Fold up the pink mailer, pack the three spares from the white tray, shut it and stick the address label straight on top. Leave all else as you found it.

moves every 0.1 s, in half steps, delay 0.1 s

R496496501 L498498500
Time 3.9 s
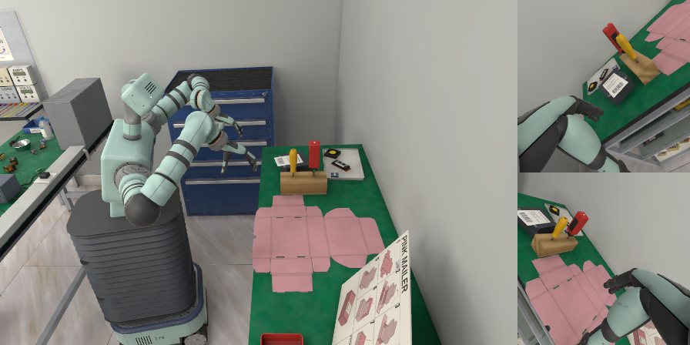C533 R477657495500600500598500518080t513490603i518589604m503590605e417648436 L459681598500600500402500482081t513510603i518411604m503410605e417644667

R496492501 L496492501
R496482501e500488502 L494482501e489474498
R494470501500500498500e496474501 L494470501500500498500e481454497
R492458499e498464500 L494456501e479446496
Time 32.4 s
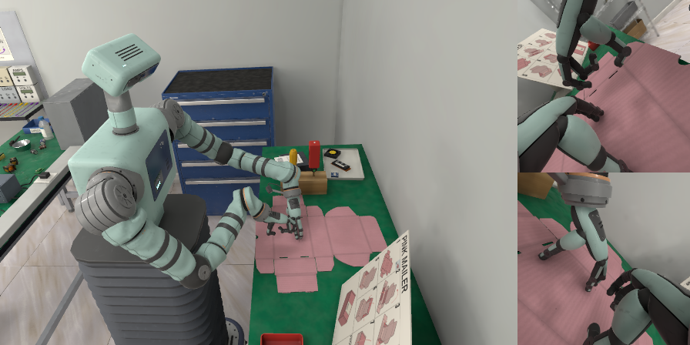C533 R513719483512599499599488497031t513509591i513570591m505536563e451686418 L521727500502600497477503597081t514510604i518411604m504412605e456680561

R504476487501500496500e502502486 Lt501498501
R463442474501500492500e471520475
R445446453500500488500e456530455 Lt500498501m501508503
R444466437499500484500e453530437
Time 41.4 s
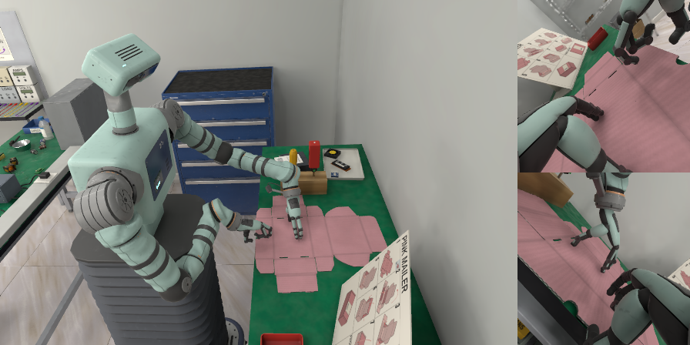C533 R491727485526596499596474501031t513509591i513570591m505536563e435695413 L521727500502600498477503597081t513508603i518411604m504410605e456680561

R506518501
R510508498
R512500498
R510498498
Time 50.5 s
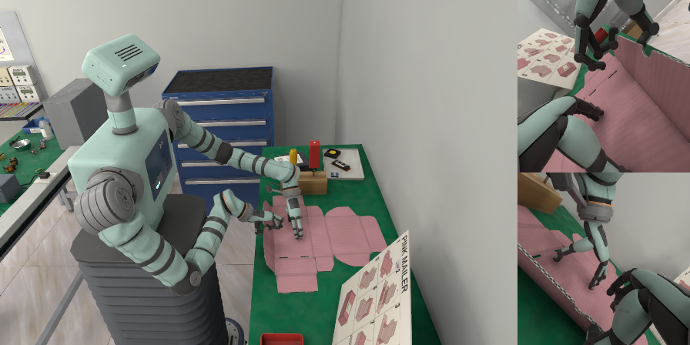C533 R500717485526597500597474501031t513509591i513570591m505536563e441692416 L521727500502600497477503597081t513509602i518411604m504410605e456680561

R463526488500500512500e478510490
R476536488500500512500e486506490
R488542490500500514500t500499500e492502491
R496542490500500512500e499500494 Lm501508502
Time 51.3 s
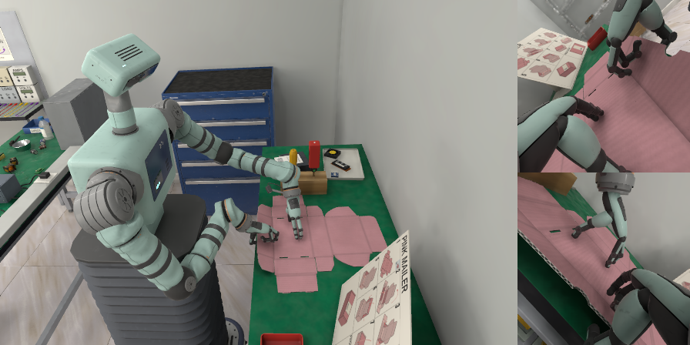C533 R497727483513599500599487501031t513509591i513570591m505536563e439693413 L521727500502600498477502597081t513509602i518411604m504410604e456680561

R528466499
R535464500 Lm501508503
R545468500
R553474501 Lt500496501
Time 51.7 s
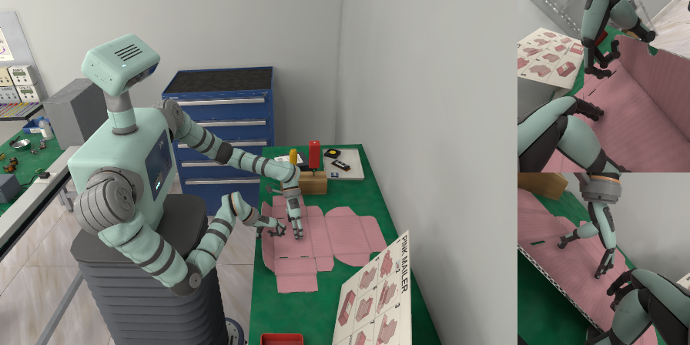C533 R502721483513599500599487501032t513508591i513570591m505536563e442692415 L521727500502600498477502597081t513509602i518411604m503410605e456680561

R561484500e544476507
R563496499t500502500e545474504
R559508498e539476505
R546510498
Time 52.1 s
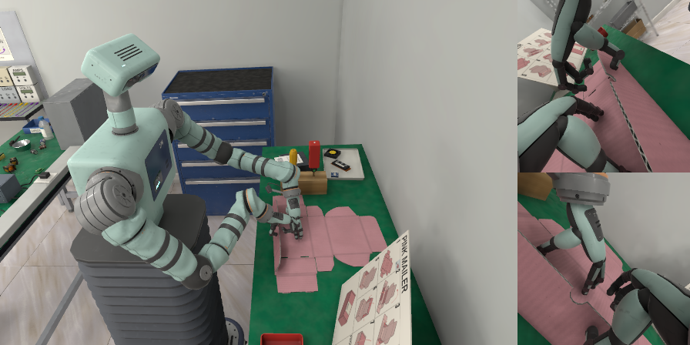C533 R514719483513599500599487501033t513507592i513570591m505536563e450687416 L521727500502600498477503597081t513509602i518411604m503410605e456680561

R508480486501500496500t499503499
R469446473501500492500t499503499
R451448452500500488500
R450468432500502486500e456528433
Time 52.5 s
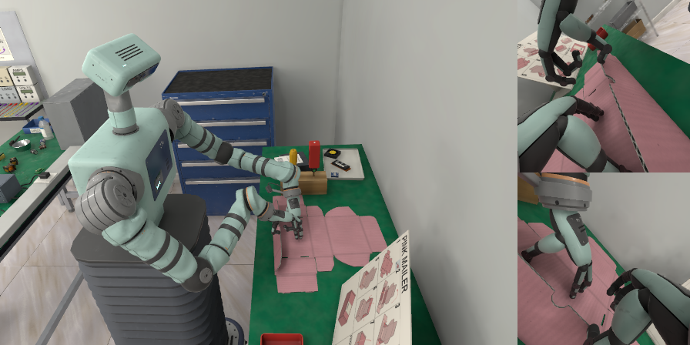C533 R512712477518598500598482501030t513510591i513570591m505536563e448689412 L521727500502600498477503597081t513509603i518411604m504410605e456680561

R452490419499502484500t500499500e455522414
R454508412499500484500e451514403
R456514410499500484500e450504397
R457514416500500486500e453494403
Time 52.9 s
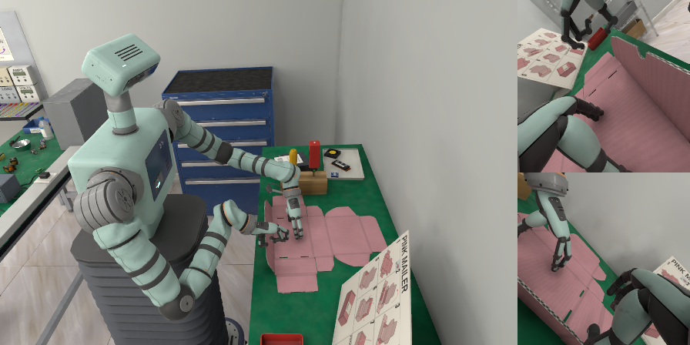C533 R502712459531595500595469501031t513509591i513570591m505536563e437692391 L521727500502600498477503597081t513509603i518411604m503410605e456680561

R472508446501500492500
hold
Lm502507503
R502500502498500500500
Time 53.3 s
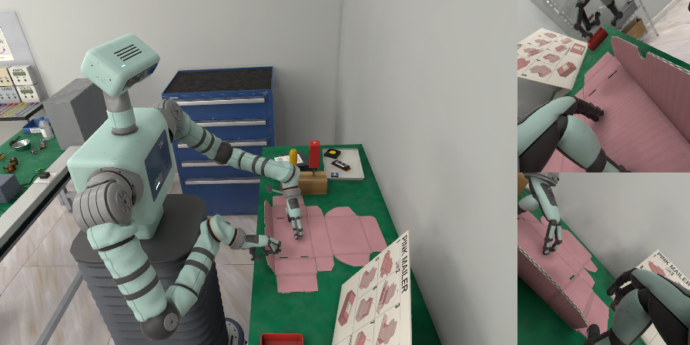C533 R498713452534594501594466501031t513509591i513570591m505536563e433691383 L521727500502600498477503597081t513509603i518411604m503411605e456680561

R500500500
hold
hold
hold
hold
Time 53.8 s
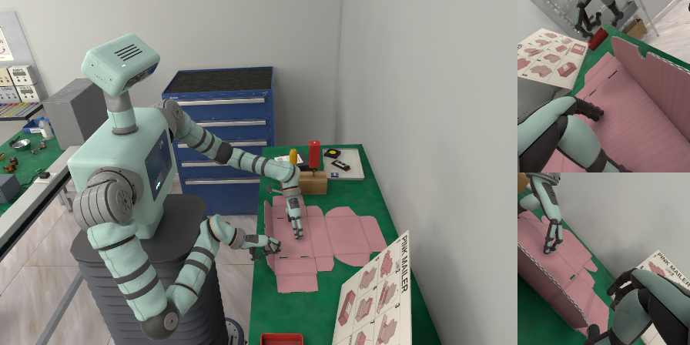C533 R498713452534594500594466501031t513509591i513570591m505536563e433691383 L521727500502600497477503597081t513509603i518411604m503411605e456680561

hold
hold
hold
hold
Lm501507502
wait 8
Lm502506501
hold
hold
hold
hold
hold
Lm501506503
Lt499496500
R502500500
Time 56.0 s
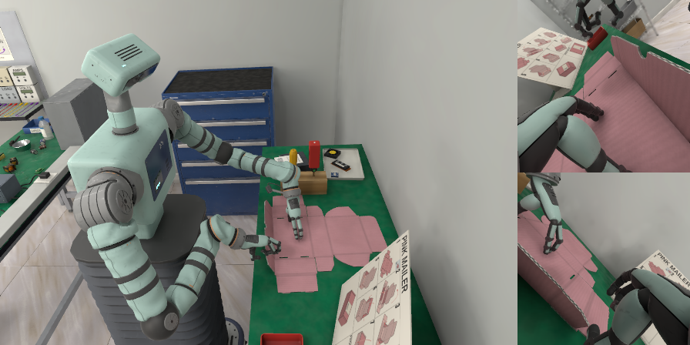C533 R498713452534594500594466501031t513509591i513570591m505536563e433691383 L521727500502600498477502597081t513509603i518411604m504410605e456680561

R510518498
R520542499
R528548499
R531544501e520494501
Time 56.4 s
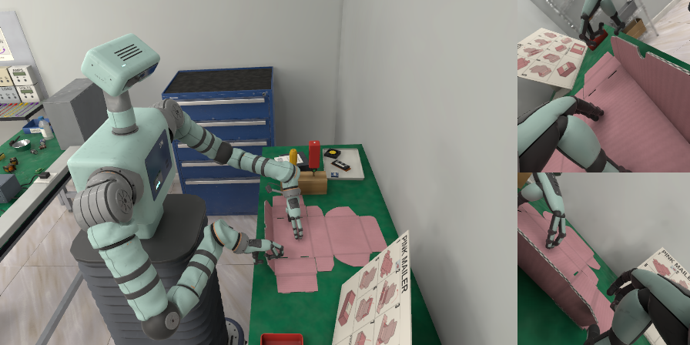C533 R502720452534594500594466501031t513509591i513570591m505536563e434691384 L521727500502600498477503597081t513508602i518411604m503410605e456680561

R531526503500492502500e531484493
R531504505501480504500e541474479
R530492507499472506500e548464471 Lt500497501m502507503
R528490507499468508500e551458469
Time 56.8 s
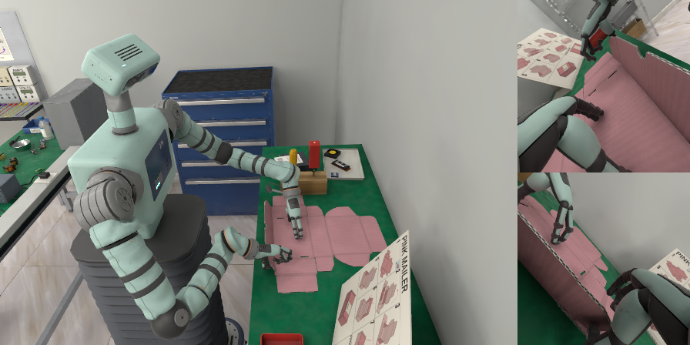C533 R507724453533594503594467510031t513509591i513570591m505536563e440688382 L521727500502600498477503597081t513508602i518411604m503410605e456680561

R526490510499466508500e554454470
R523492514499464508500e553452477 Lm502507502
R521492517497464507500e552450483
R520492519497464507500
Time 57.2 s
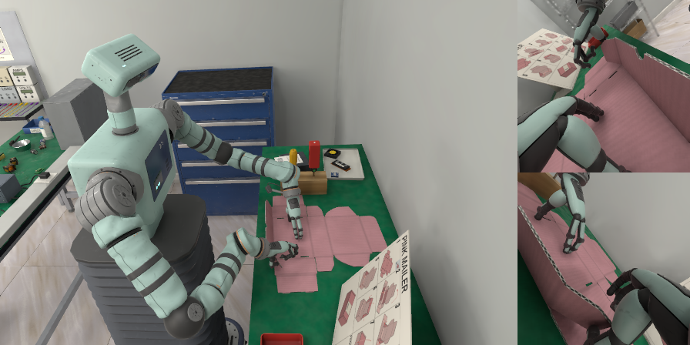C533 R512722456526596509590473534032t513509591i513570591m505536563e451678376 L521727500502600497477503597081t513509602i518411604m504411606e456680561

R516492520497464509500
R514492522497464509500
R512494524497464507500
R511494527495464507500 Lm501506502
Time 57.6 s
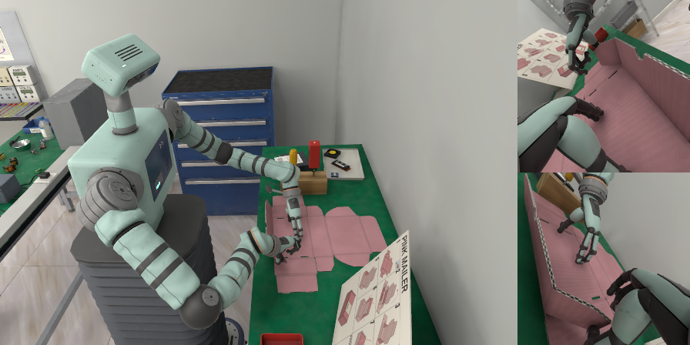C533 R516721461517598513577479561031t513509591i513570591m505536563e465665375 L521727500502600497477503597081t513509603i518411604m504411605e456680561

R507492527495464507500
R503492530495464507500
R501494530495464507500
R499496531493464505500
